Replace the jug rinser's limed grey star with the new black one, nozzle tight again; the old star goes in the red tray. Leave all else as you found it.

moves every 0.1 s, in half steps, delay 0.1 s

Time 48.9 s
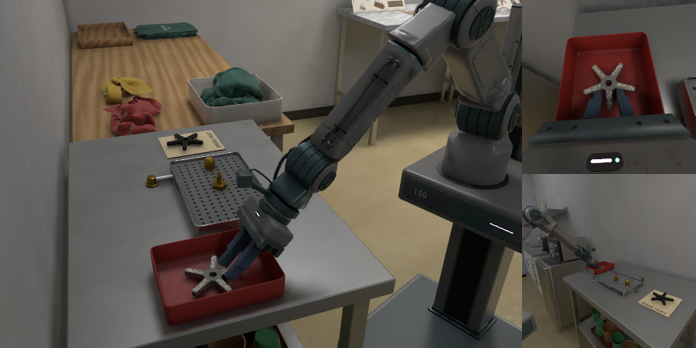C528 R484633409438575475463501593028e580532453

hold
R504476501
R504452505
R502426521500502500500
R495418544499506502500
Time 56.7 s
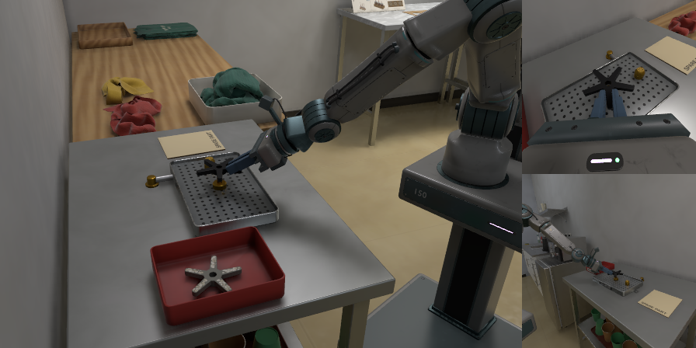C528 R482620480419556518522500598011e591528449

R500510500
R500510500
R501508498
R501504498
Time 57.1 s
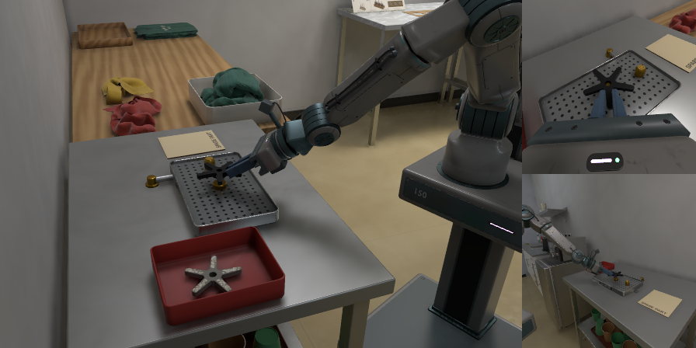C528 R482622480419557518522500598011e590529448

R502502501
hold
R499502502
R497502500500500500500
R498504499
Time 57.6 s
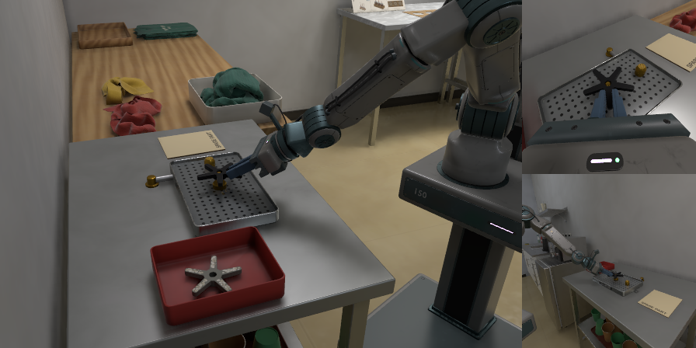C528 R482623480419556518522500598011e589530448

hold
hold
R502500501
R502502501
R500506500
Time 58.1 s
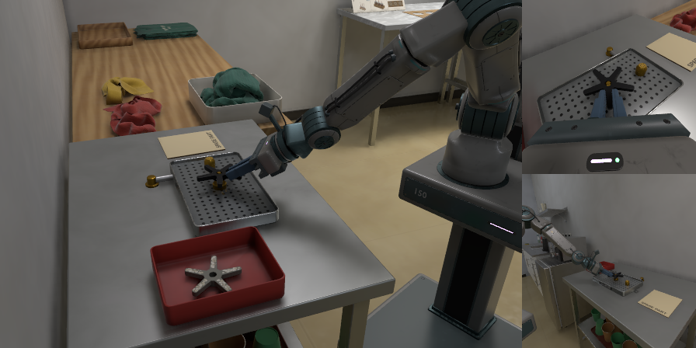C528 R482624480419556518522500598011e589530448

R500508500
R500510500
R500510500
R500510500
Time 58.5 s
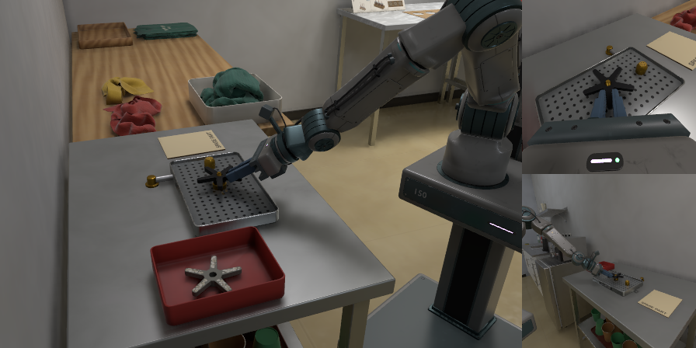C528 R482625480419556518522500598011e588532447

R500508500
hold
hold
R500502500500500500517
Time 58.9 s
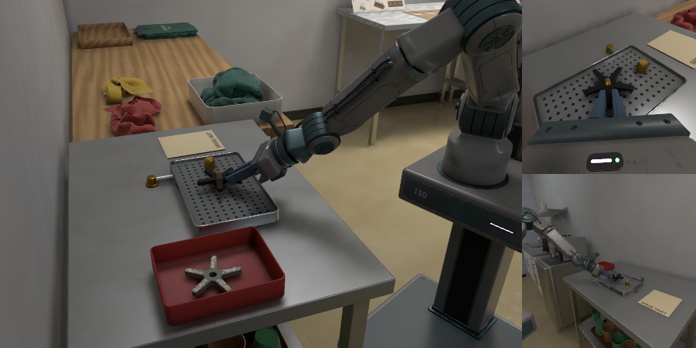C528 R482626480419556518522500598011e588532446

hold
hold
hold
R503488500
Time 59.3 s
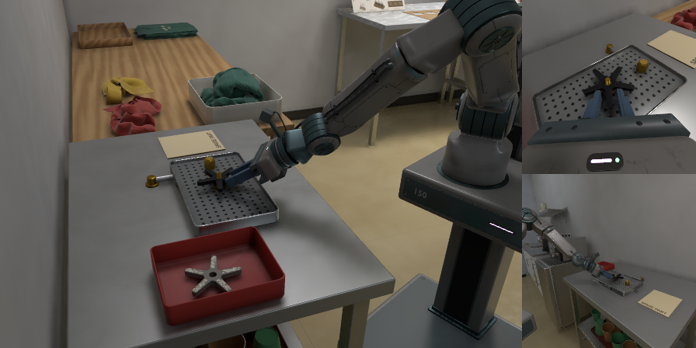C528 R482627480419556518522500598028e588533446

R508470499
R506458505499500492500
R496458515496498479500
R484468528494498468500
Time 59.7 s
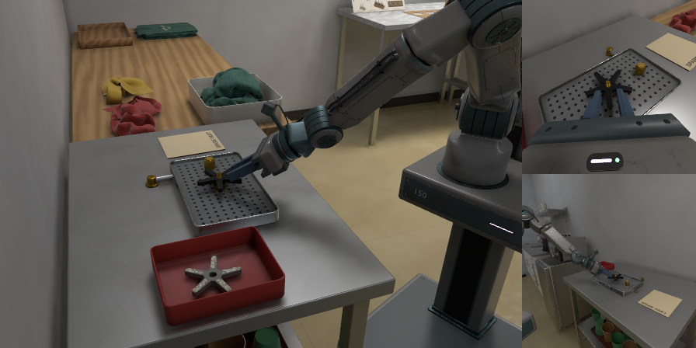C528 R483622480420557518522500598028e591528449

R479482534493498462500
R478490533492498461500
R478492533492496461500
R478492536492496461503e453490612
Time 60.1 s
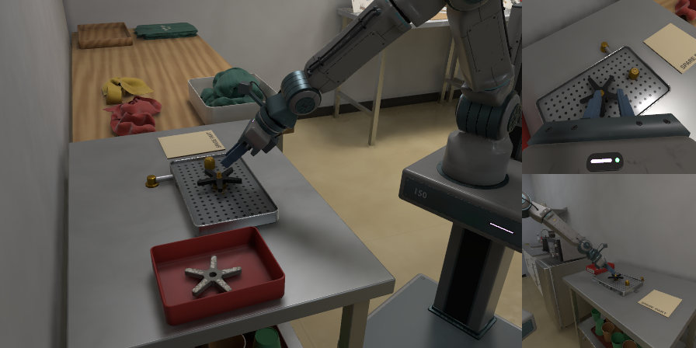C528 R479617486436575514520499598028e585518471

R478496533492496461500e449506594
R478500533492498461504e444520581
R479506532492498461500e440530570
R479508534492498461505e438540563
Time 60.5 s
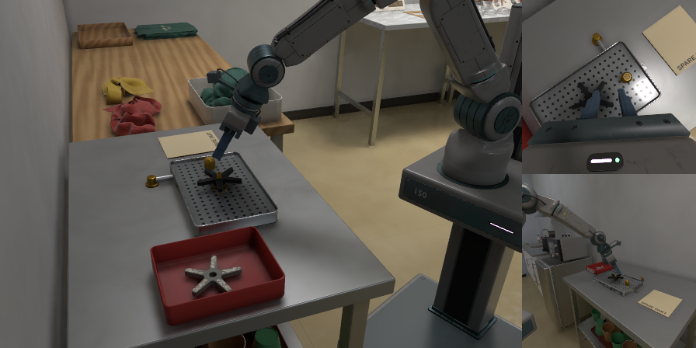C528 R474616493461592508518499598034e572520494

R479512534492496461500e434552558
R479514534493496462504e433562550
R480516533492498464500
R482520527493498470500
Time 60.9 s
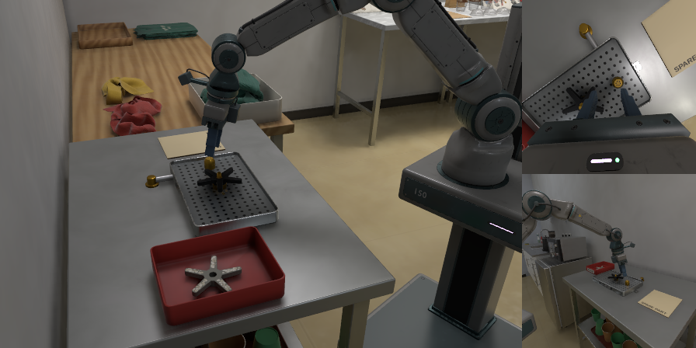C528 R470617500483599503515500599043e561528503

R488526519496498479500
R496522509500498487500
R500510503499500494500
hold
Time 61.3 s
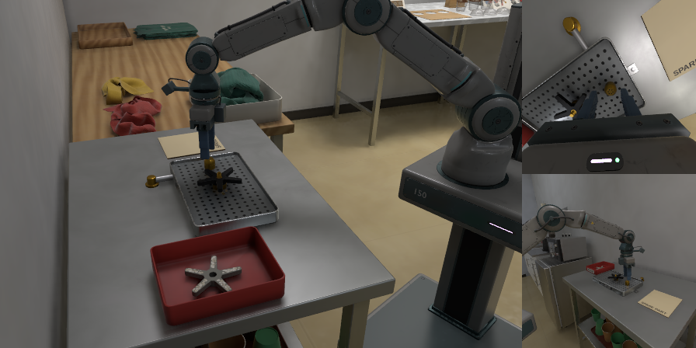C528 R467622504500600500514500599043e552539506

hold
hold
R503516502
R505532504e499504514
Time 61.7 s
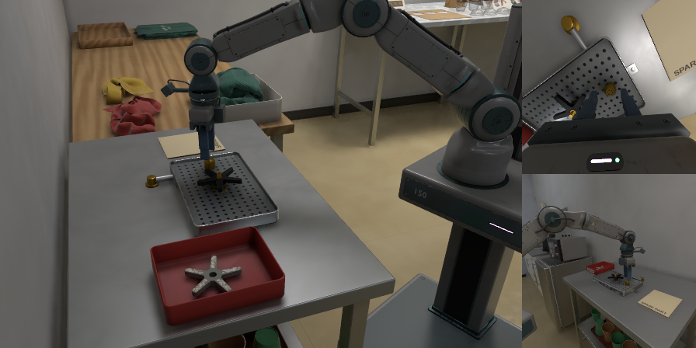C528 R467622504500600499514501599043e552540507

R505540504499500502500e497506518
R500536503499500502497e496508512
R500524500
R501512498
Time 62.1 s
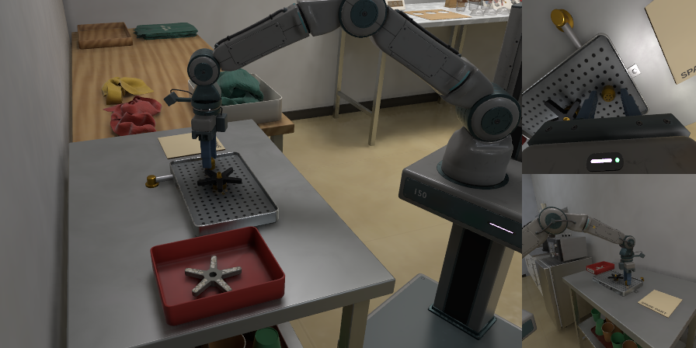C528 R468629505500600499514501599041e551541509

R500504500
hold
hold
R500498500500500500475
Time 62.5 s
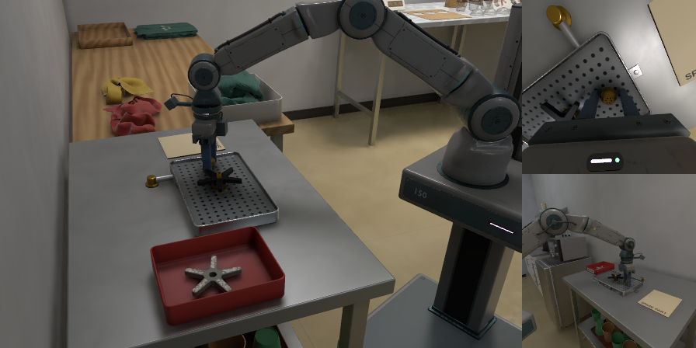C528 R468630505500600499514501599040e550542509

hold
hold
R500500500
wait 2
R500476500
R502454494
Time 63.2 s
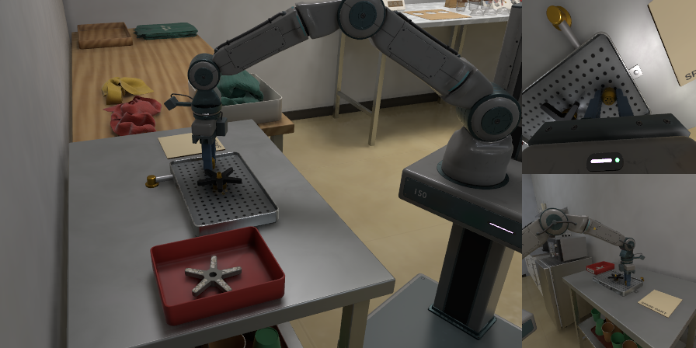C528 R468630505500600499514501599026e550542509

R511442468502494501500
R521450436500488500500
R528464409500484500500
R532480404501482498500
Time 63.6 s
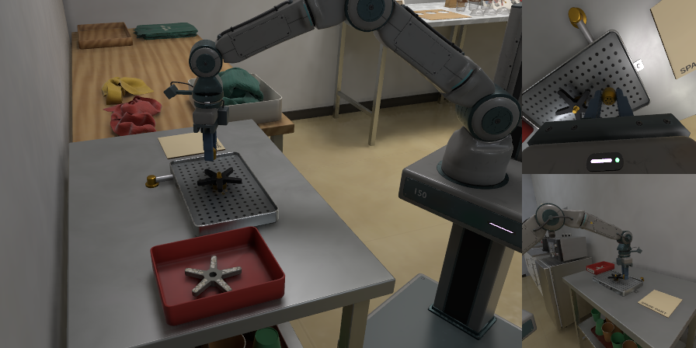C528 R470620496499600499509501600026e555535505

R526498419501484498500
R516506445500490500500
R508508476
R503502492
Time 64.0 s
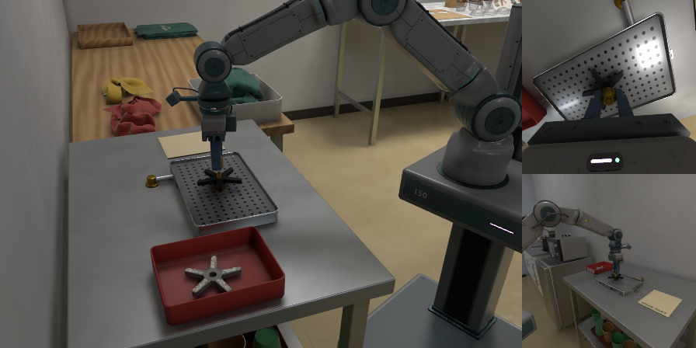C528 R475619482500600500500500600026e557533500

hold
hold
hold
R500504500
R500508500
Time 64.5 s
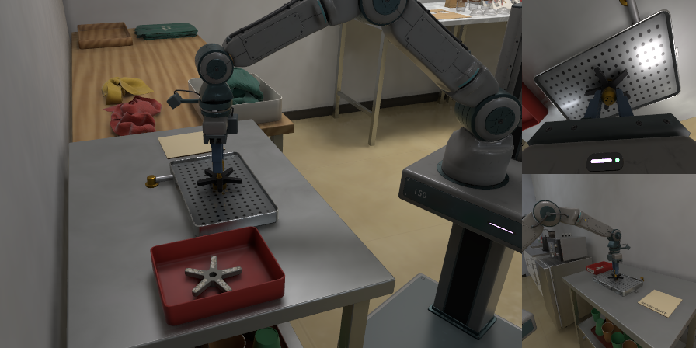C528 R475620481500600499500501600026e557533500

R498508499
R498506499
R501504498
R503502500
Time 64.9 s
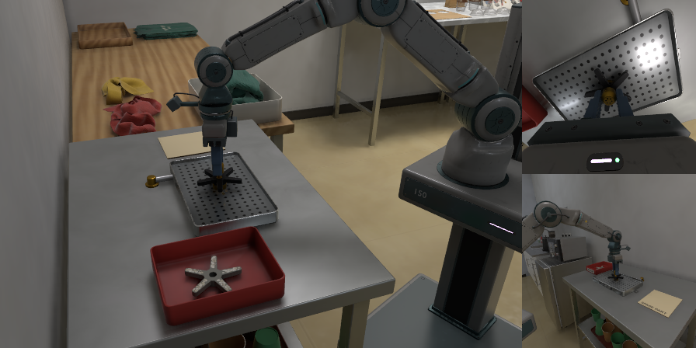C528 R475621481500600499500501600026e556534499

hold
R500502503
hold
R499502502
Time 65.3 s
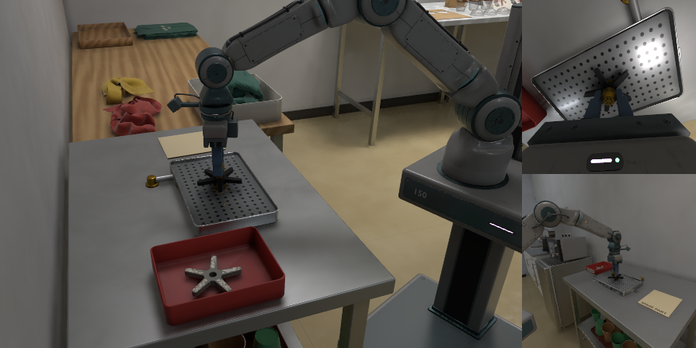C528 R475621481500600499500501600026e557534500

R498504499
R500508500
R500506500
hold
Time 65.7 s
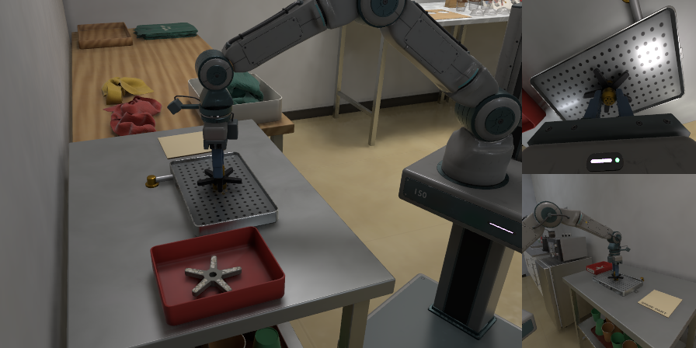C528 R475622481500600499500501600026e556534500

hold
R500502500500546500500
R500500500500592500500
R499500502500616500500
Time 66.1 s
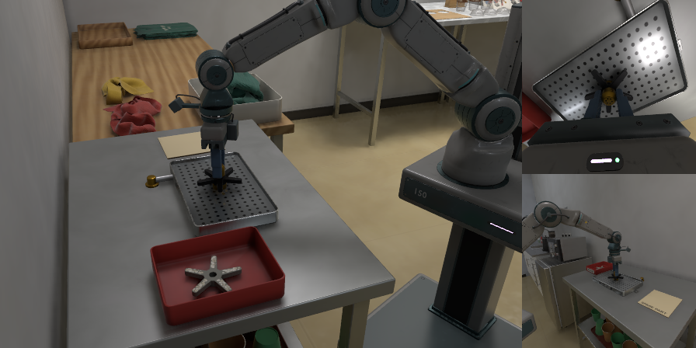C528 R475622481500600499520501598026e556534499

R499500502500618500500
R499500502500618500500
R497500500500618500500
R497500500500620500500
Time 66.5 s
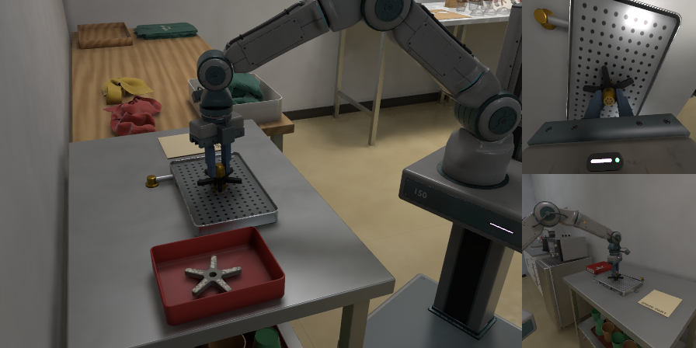C528 R476623481499600499585501552026e557534493

R497500500500620500500e503504462
R497500500500618500500
R497500500500618500500
R497498500500620500500
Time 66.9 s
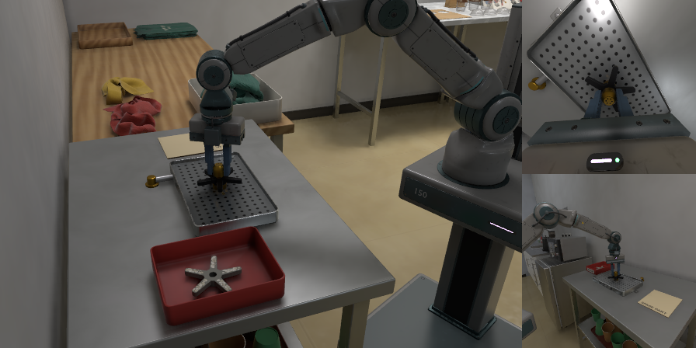C528 R476623481500600499592500461026e558534485

R497498500500620500500
R497498500500618500500
R497498500500618500500
R497498500499618502500
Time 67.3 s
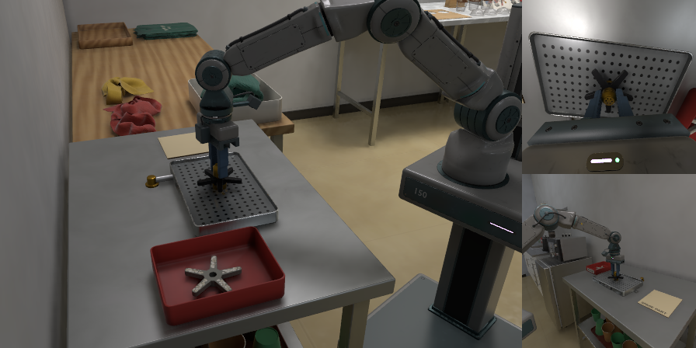C528 R476623481500600500543500410026e559536481

R496498502499620502500
R496498502499620502500e501516468
R496496502499618502500
R496496502499618502500
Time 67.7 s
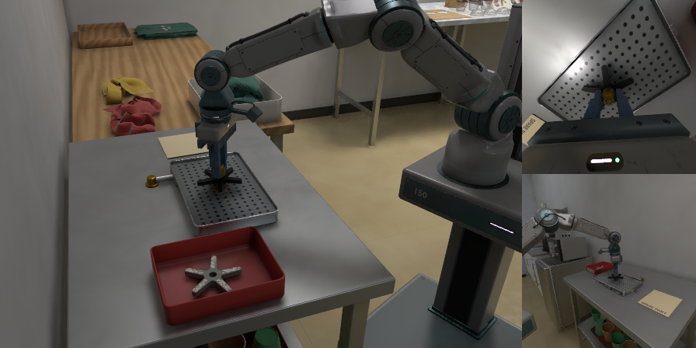C528 R476623481500600499461500408026e559538475

R496496502499620502500
R496496502499620502500
R496496502500618503500
R496496502500618503500e500520470
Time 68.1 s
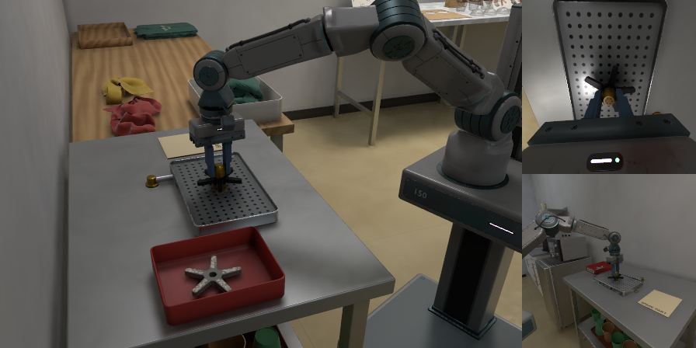C528 R476623481500600499403500477026e559542468

R496496502500620503500
R496494502500620503500
R496494502500618503500
R496494502500618503500
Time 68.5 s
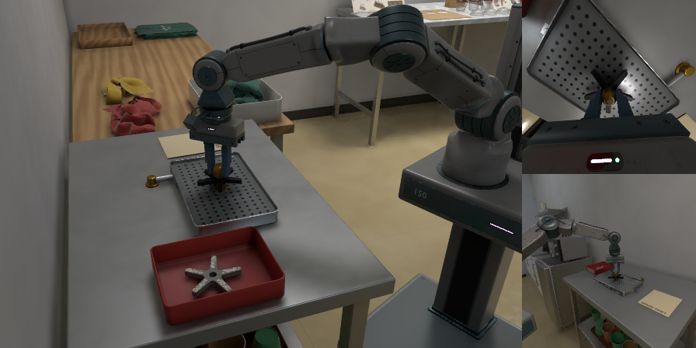C528 R476624481500600499412501548026e559545464

R496494502500612503500
R496494502500572503500e499516482
R496494502500530503500
hold
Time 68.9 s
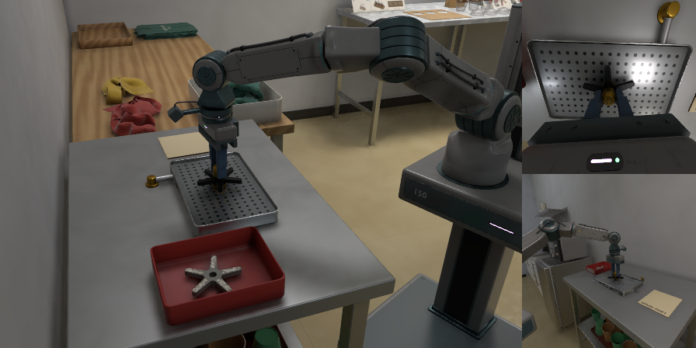C528 R476624481500600499457501590026e559549460

hold
R500500500500500500500
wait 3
R499496502502452501511
R497496500502404501500
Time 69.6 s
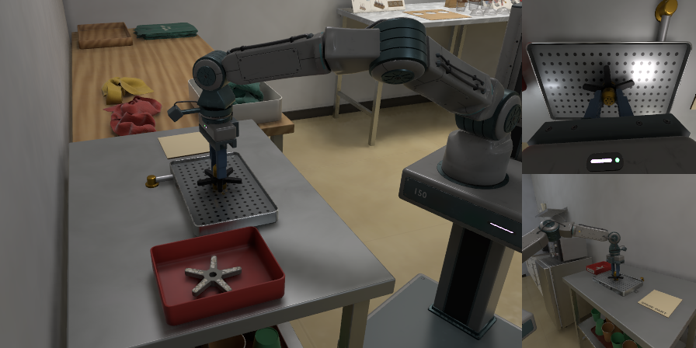C528 R476624481500600499459501591026e559549459

R499496502500382500500
R499498502500382500500
R500500500500382500500e502482521
R500500500500380500500
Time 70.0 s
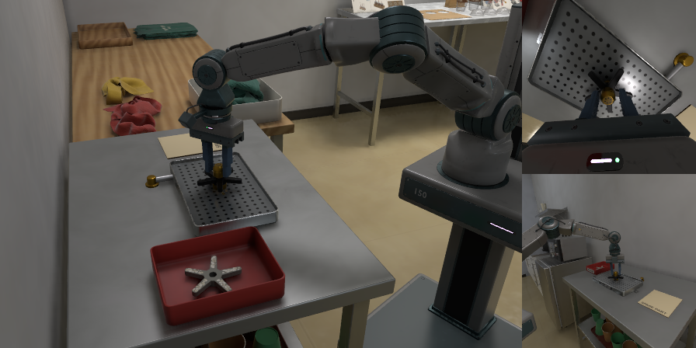C528 R475623481500600499408500540037e559545464

R500500500501380498500
R500500500500382500500
R502500501500382500500
R502500501500382500500
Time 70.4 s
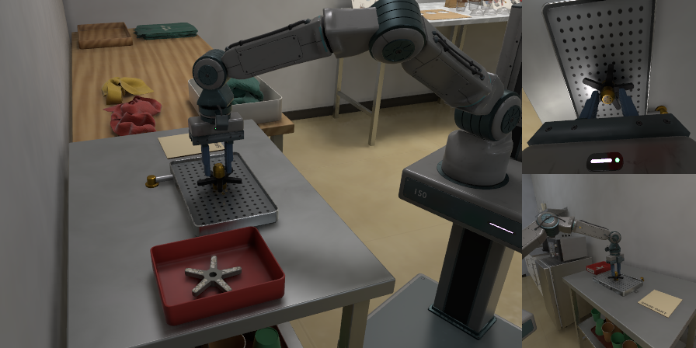C528 R475623481500600499414499450037e559540470

R500500500500382500500e499488522
R500500500500382500500
R501502498502380501500
R502500501502380501500
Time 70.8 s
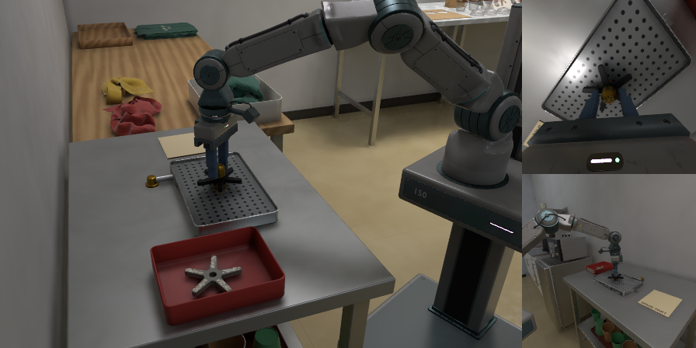C528 R475623481500600499479499402037e559538476

R500500500501382498500
R500500500501382498500
R500500500500382500500
R500500500500382500500
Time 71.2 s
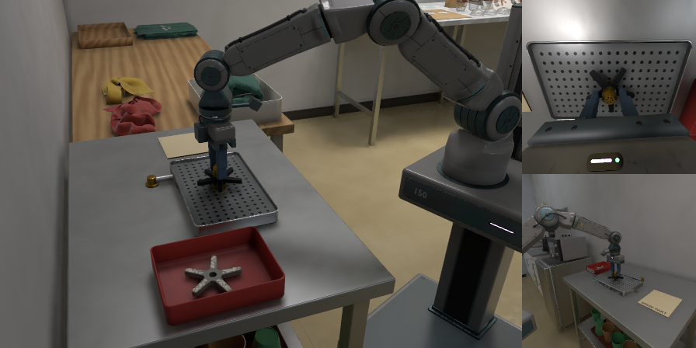C528 R475623481500600500550500414037e558536480

R500500500500382500500
R500502500500382500500
R502500501500382500500e498496523
R500500500500380500500
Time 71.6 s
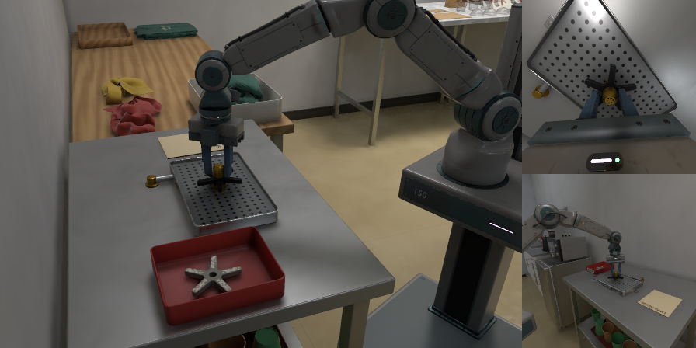C528 R475623481500600499598500479037e558534487

R500500497500380500500
R500500500500382500500
R502500501500382500500
R500500500500390500500
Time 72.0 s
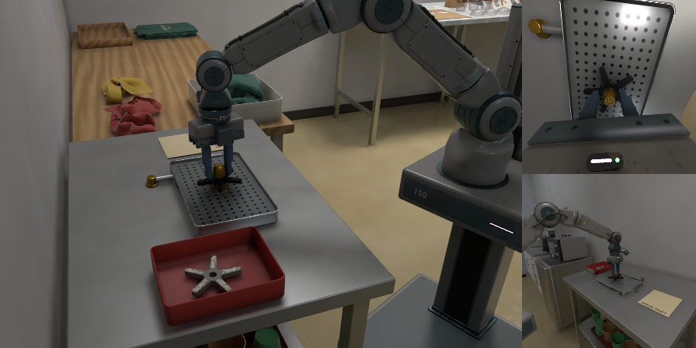C528 R475623481500600500574500567037e557534494

R500500500500430500500
R500500500500484500478
R500500500500546500500
R501500498500592500500
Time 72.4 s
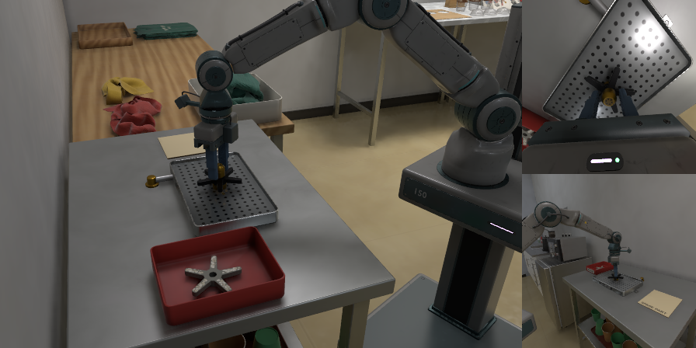C528 R475623481500600500543500590026e556534496

R501500498500616500500
R501500498500620500500
R501500498500618500500e505502464
R498500499500618500500
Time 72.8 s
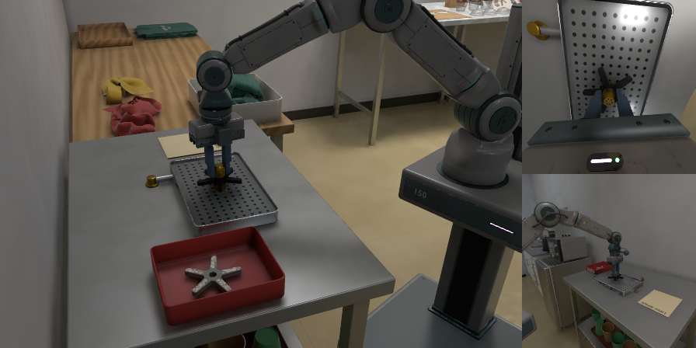C528 R475623482500600500592500539026e557534491

R498500499500618500500
R498500499499620502500
R498500499499620502500
R498500499500618500500
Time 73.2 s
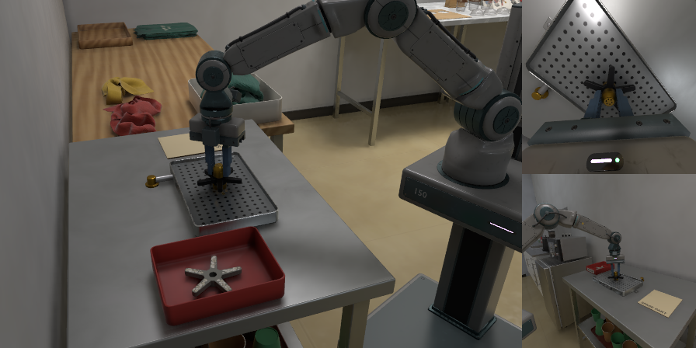C528 R476623482500600499591500458026e558535485

R498500499500618500500
R496500499500618500500
R496500499502620501500e502514464
R496500499500620503500
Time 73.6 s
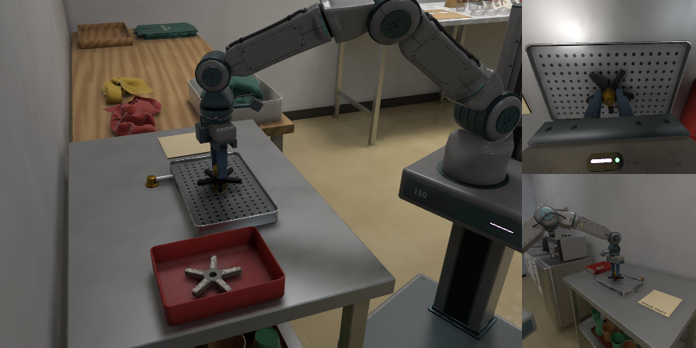C528 R476623481500600499530499405026e559536479

R497500500499618502500
R496500502499618502500
R496500502502618501500
R496500502502620501500e501520466
